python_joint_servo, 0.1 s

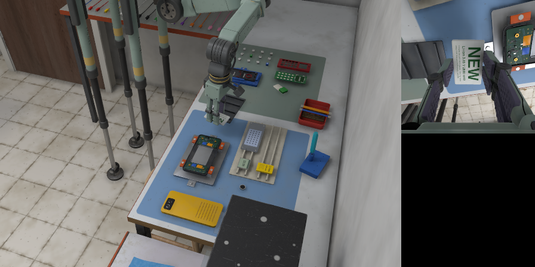R joints 5 109 93 94 69 87 -85, 538 -421 76, -3 2 -100, -22 -98 -2, 45. Torso joints 605. Base. Camera 812 -1381 926, -24 69 -69, 95 32 -1
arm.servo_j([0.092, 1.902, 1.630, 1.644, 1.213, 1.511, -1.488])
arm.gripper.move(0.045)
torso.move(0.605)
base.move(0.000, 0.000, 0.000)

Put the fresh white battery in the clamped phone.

arm.servo_j([0.205, 1.930, 1.695, 1.509, 1.168, 1.493, -1.903])
arm.gripper.move(0.035)
